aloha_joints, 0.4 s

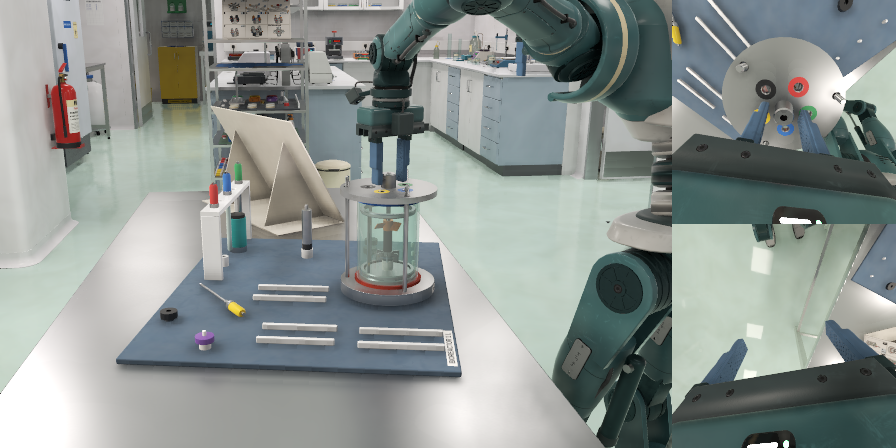R joints 117 30 -97 103 -65 92 -108, 407 -88 378, 0 0 -100, 0 100 0, 110. L joints 48 119 -64 132 -84 69 18, 233 449 223, 0 0 -100, 2 -100 0, 42. Torso joints 467. Base. Camera -744 1142 474, 83 -49 -27, -51 -86 0
[0.843, 2.070, -1.117, 2.301, -1.460, 1.198, 0.306, 0.38, 2.047, 0.528, -1.684, 1.803, -1.143, 1.604, -1.881, 1.00, 0.467, 0.000, 0.000, 0.000]

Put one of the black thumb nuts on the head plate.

[0.892, 2.135, -1.020, 2.279, -1.341, 1.283, 0.290, 0.38, 2.047, 0.526, -1.684, 1.802, -1.143, 1.605, -1.881, 1.00, 0.467, 0.000, 0.000, 0.000]
